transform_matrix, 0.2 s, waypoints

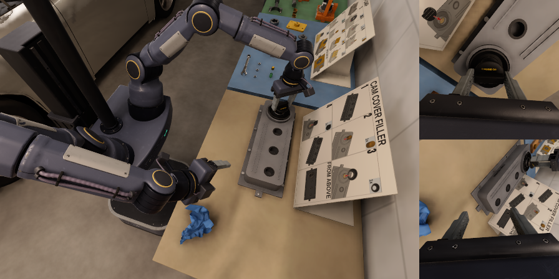R 466 -146 176, 43 61 -67, 30 60 74, 78. L 610 251 112, 0 1 -100, -81 -59 -1, 55. Base. Camera 524 -397 739, -17 53 -83, 95 31 0
right matrix: -0.851 0.298 0.433 0.466 0.520 0.602 0.606 -0.146 -0.080 0.741 -0.667 0.176; gripper: 0.078
left matrix: 0.588 -0.809 0.002 0.610 -0.809 -0.588 0.008 0.251 -0.005 -0.006 -1.000 0.112; gripper: 0.055
base: 0.000 0.000 0.000

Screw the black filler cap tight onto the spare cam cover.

left matrix: 0.588 -0.809 0.003 0.610 -0.809 -0.588 0.008 0.252 -0.005 -0.007 -1.000 0.106; gripper: 0.045
